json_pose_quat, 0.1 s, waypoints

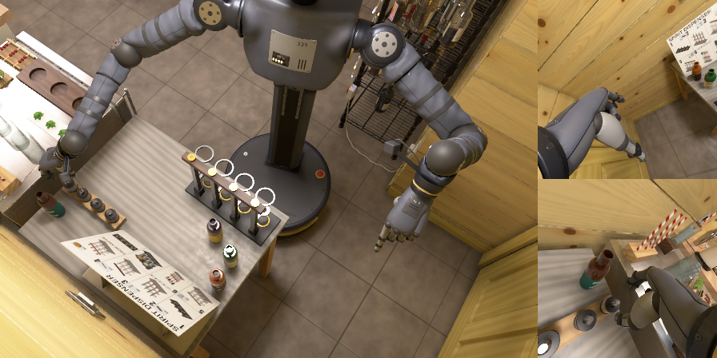R 499 -642 128, 0 0 -100, 29 -96 0, 49, tips 15 15 124, 23 79 125, 6 79 125, -10 40 66, -21 39 60. L 520 340 502, 0 0 -100, -97 26 0, 72, tips 15 12 123, 15 -106 124, 6 -44 74, -10 -40 66, -21 -39 60. Base. Camera 920 121 1463, -41 -8 -91, -27 96 4
{"right": {"position": [0.499, -0.642, 0.128], "rotation": [0.001, 0.989, 0.145, -0.001], "gripper": 0.049, "thumb": [0.015, 0.015, 0.124], "index": [0.023, 0.079, 0.125], "middle": [0.006, 0.079, 0.125], "ring": [-0.010, 0.040, 0.066], "little": [-0.021, 0.039, 0.060]}, "left": {"position": [0.520, 0.340, 0.502], "rotation": [0.000, 0.609, -0.794, 0.000], "gripper": 0.072, "thumb": [0.015, 0.012, 0.123], "index": [0.015, -0.106, 0.124], "middle": [0.006, -0.044, 0.074], "ring": [-0.010, -0.040, 0.066], "little": [-0.021, -0.039, 0.060]}, "base": [0.000, 0.000, 0.000]}

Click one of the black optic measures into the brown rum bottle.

{"right": {"position": [0.500, -0.641, 0.105], "rotation": [-0.003, 0.989, 0.144, 0.005], "gripper": 0.047, "index": [0.024, 0.078, 0.125], "middle": [0.006, 0.079, 0.126], "ring": [-0.010, 0.041, 0.065], "little": [-0.021, 0.039, 0.059]}, "left": {"position": [0.520, 0.341, 0.501], "rotation": [0.000, 0.606, -0.796, -0.002], "index": [0.015, -0.107, 0.124], "middle": [0.006, -0.044, 0.075], "ring": [-0.010, -0.040, 0.067], "little": [-0.021, -0.039, 0.061]}, "base": [0.000, 0.000, 0.001]}
